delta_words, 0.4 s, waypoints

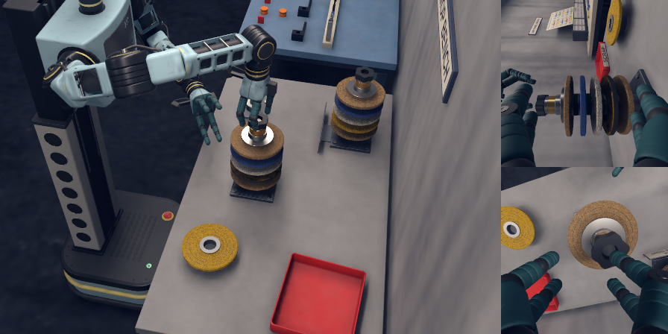R 35 982 1107, 0 100 -1, 44 0 90, 55, tips 19 -36 131, 19 36 131, -19 36 131, -19 -36 131. L -85 1134 1239, 39 5 -92, -2 100 4, 112, tips 19 66 131, 19 -66 131, -19 -66 131, -19 66 131. Base. Camera 1291, 2 73 69, 100 -2 0

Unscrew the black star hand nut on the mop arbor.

R near 1 tipaway 0t500500500i500500500m500500500r500500500 L near 1 tipaway 0t500500500r500500500 B503526501
